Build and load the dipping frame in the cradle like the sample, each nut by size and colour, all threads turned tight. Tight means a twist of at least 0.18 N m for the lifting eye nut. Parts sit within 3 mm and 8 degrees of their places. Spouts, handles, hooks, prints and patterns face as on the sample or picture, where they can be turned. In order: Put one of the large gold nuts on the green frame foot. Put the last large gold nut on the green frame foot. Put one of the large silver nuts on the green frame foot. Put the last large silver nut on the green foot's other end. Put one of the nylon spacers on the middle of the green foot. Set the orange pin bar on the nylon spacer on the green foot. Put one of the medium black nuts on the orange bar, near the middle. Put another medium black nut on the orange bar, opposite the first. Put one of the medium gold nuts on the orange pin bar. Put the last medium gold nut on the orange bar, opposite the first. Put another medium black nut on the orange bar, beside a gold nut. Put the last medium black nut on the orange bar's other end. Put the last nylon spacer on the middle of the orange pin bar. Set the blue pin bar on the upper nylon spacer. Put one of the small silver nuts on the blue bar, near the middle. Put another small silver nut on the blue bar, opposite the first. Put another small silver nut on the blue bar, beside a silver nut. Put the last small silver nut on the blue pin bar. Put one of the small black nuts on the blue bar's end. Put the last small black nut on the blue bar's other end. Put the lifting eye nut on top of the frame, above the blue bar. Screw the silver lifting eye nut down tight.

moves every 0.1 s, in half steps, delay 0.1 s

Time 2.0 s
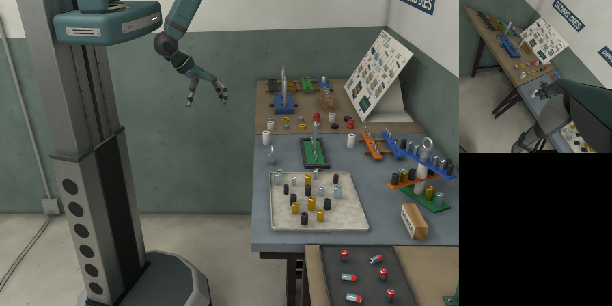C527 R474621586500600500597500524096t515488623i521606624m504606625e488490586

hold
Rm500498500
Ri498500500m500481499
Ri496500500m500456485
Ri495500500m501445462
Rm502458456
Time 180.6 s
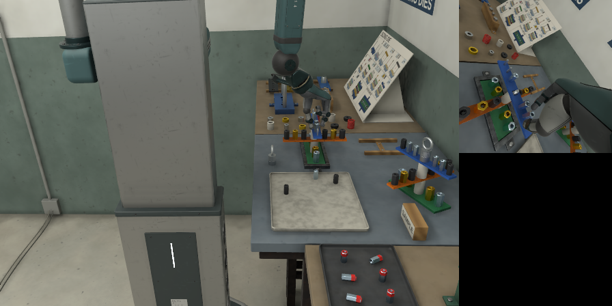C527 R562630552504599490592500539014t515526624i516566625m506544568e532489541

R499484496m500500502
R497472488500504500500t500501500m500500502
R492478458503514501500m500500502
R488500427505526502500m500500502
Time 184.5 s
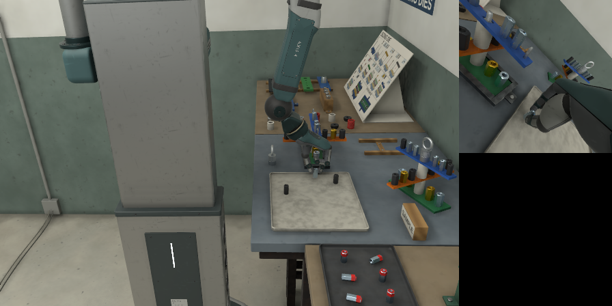C527 R557652524500600500600500500001t515535624i516558625m507544569e542512521

R472434537500488500500
R463426554500484500500m500500497
R462426567500480500500
R472430580500476500500
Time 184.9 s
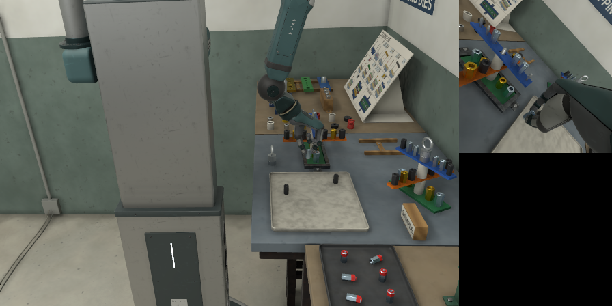C527 R551640532500600500600500508001t515535624i516558626m507544566e540502526

R482436589500474500500m500500497
R494444597501472502500
R502450603501472502500
R515456606500472500500
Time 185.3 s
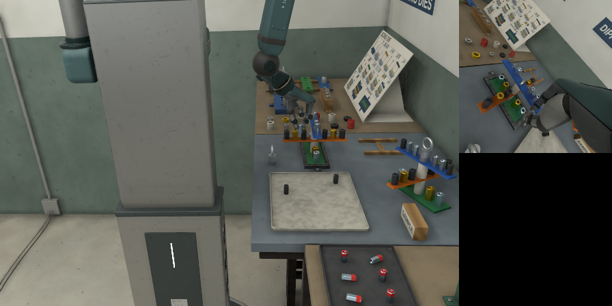C527 R548626553500600500596500529001t515535624i516558626m507544563e530485543

R523462605500476500500
R540476600500480500500
R552490593500484500500
R555502573
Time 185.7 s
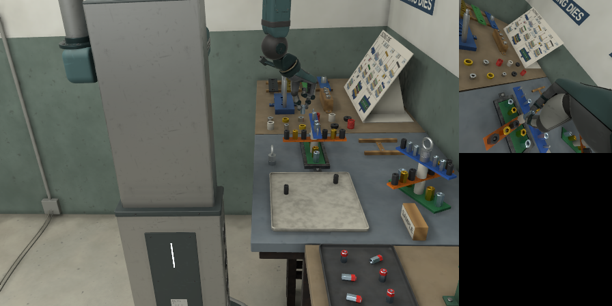C527 R556621572500600499590500544001t515535624i516558626m507544563e524480553

R549508552502496499500
R533508530
R517504517
R507502508500500500500
